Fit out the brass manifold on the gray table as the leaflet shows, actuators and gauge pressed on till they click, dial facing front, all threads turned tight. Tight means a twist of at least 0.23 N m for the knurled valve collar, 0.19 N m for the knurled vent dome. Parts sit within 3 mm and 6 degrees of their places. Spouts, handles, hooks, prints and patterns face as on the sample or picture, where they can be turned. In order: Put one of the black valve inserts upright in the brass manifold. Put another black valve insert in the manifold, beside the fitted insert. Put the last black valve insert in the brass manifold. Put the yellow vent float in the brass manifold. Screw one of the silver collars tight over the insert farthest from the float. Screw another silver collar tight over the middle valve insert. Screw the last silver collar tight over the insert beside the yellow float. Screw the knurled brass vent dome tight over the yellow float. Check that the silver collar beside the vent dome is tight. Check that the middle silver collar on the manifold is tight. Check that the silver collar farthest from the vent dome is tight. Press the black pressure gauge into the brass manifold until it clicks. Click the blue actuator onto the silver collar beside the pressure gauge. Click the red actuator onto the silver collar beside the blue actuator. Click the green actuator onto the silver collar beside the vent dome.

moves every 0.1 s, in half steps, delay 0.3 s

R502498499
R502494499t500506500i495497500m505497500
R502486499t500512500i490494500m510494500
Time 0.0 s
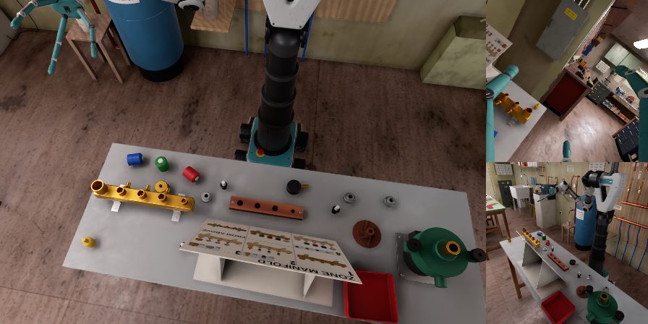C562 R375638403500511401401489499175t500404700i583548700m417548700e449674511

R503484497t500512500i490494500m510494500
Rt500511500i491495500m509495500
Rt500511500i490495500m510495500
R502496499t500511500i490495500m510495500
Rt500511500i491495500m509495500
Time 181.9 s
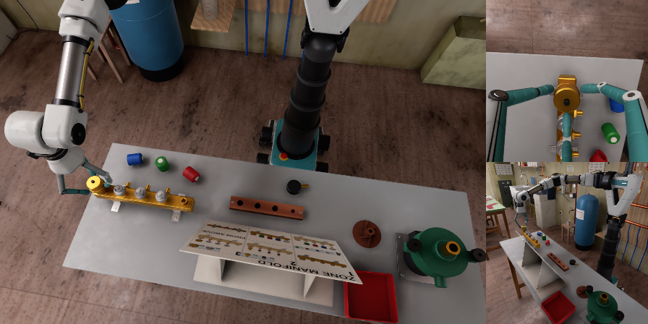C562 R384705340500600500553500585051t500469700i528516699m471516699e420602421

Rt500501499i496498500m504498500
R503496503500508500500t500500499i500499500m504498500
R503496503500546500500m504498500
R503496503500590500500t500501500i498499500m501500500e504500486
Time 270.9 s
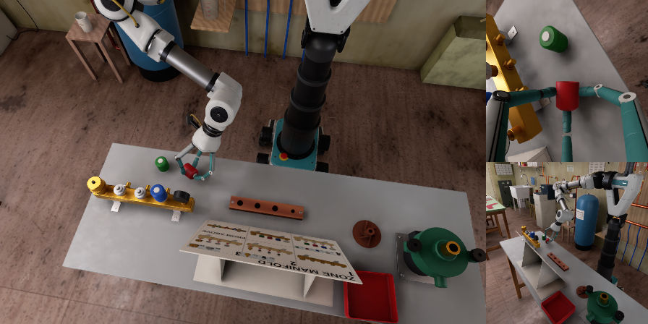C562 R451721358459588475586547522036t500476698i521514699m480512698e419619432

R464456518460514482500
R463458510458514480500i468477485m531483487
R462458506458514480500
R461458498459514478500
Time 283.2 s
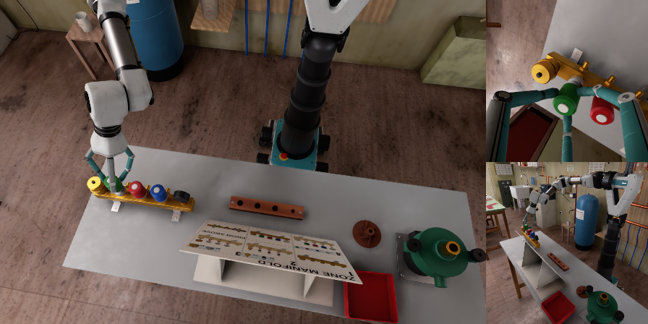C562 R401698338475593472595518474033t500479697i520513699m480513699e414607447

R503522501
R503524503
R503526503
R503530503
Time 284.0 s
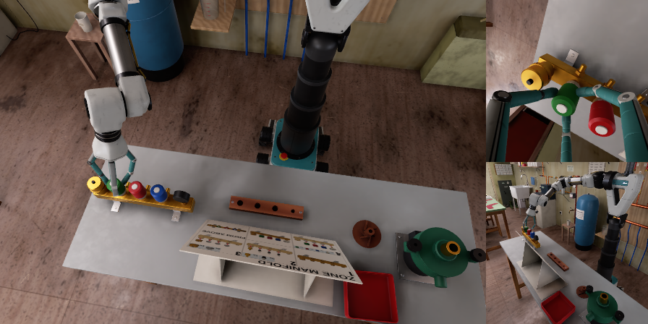C562 R401704338478593472595515474033t500477697i519511697m479510699e415609445

hold
R500524500t500519495i478487492m525486491
R501514502t500500501i500500501m500500501
R503506501t500499500i501500500m499500500
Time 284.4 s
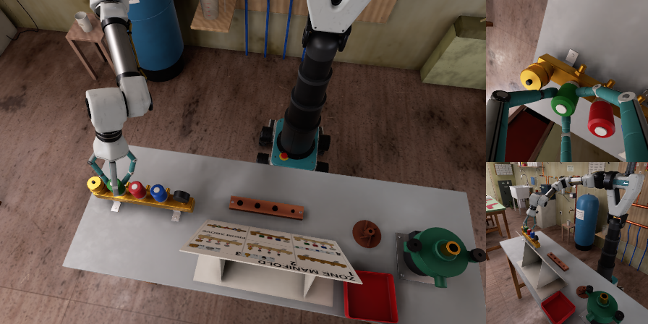C562 R401704338478593471595515474033t500477697i519511697m479510699e415609445

R503496501t500499500i501501500m499501500
Rt500498499i502501500m500501499
R504486501t500498500i502501500m499501500
R505484503t500492501i507504501m493505500
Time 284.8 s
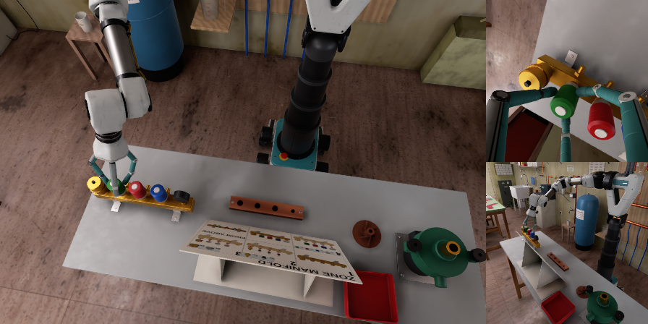C562 R401705338479594473596514474037t500475698i521512698m476511699e415609445

R506480504i508504501
R506470506t500494501i506503501m495504500
R509458508t500498501
R509438510t500499501
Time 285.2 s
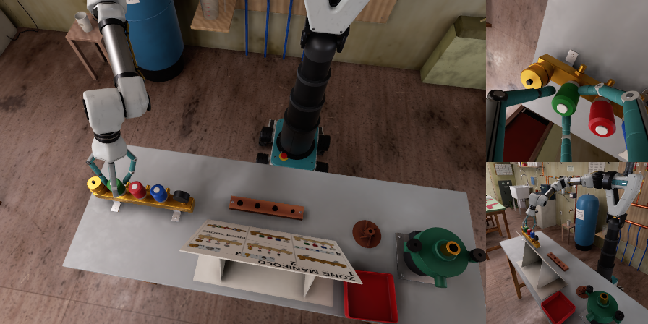C562 R401704338479594473596514474048t500470698i526515698m473515699e415609446

R513424515t500496501i503502501m497502501
R520412521t500490500i508505500m492505500
R526408527t500489500i510506500m491506500
R532416532t500492500
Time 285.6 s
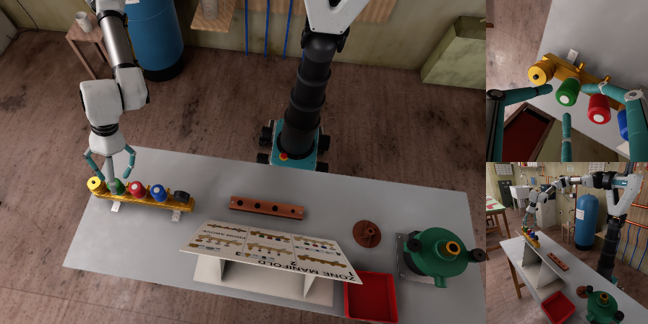C562 R402696339479594473595514474056t500466699i530517699m470517699e414607448

R532428532m497502500
R528448529
R522464522
R513480513
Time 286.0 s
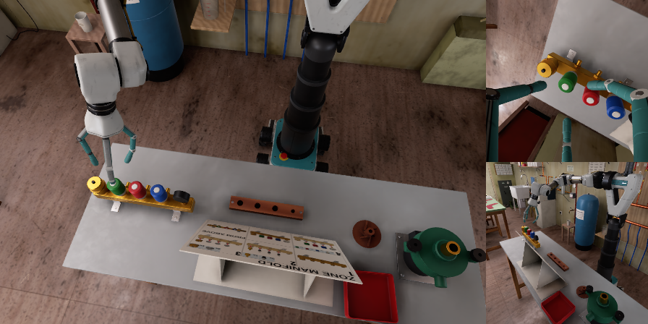C562 R406681343478594472595514474078t500454699i539523699m461523699e414603454

R506490506
hold
hold
hold
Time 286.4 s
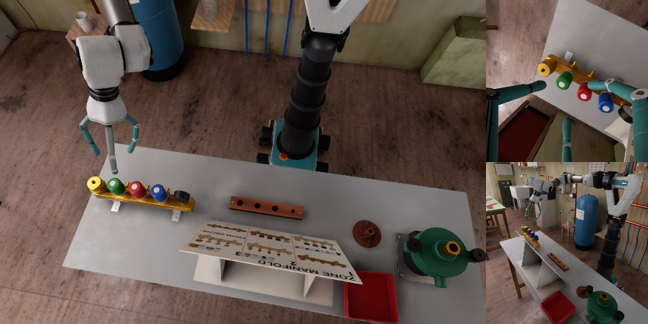C562 R409676346478594473595514474079t500454699i540523699m460523699e414601457

hold
hold
hold
hold
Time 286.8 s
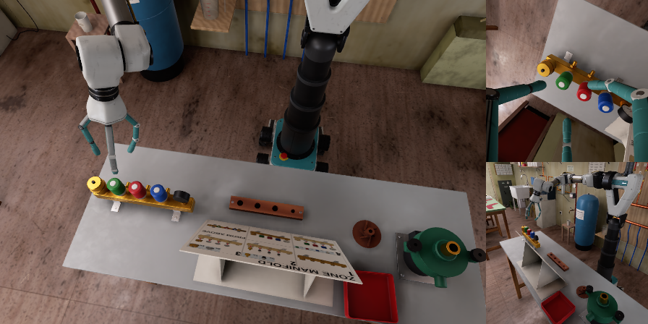C562 R409676347479594473595514474079t500454699i540523699m460523699e414601457

hold
hold
hold
hold
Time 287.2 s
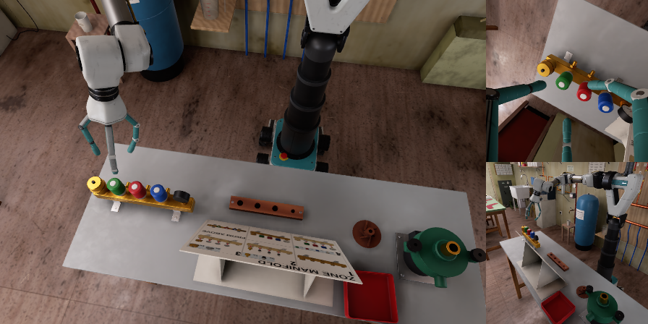C562 R409676347479594473595514474079t500454699i540523699m460523699e414601457

done
